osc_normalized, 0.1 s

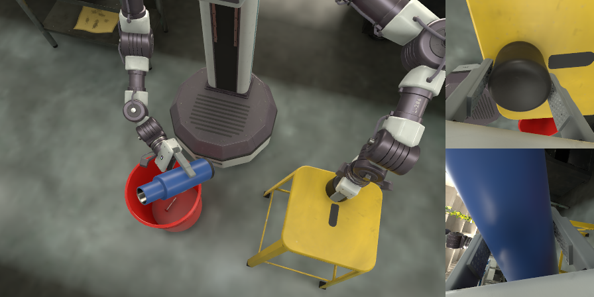R 531 45 662, 61 79 2, 43 -31 -85, 73. L 425 500 681, 1 0 -100, 94 -34 0, 73. Camera 747 242 1604, -35 -12 -93, -28 96 -2

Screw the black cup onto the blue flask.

[0.006, 0.071, 0.050, -0.139, -0.218, 0.038, -0.23, 0.001, -0.001, -0.003, -0.002, -0.007, 0.000, -0.21]
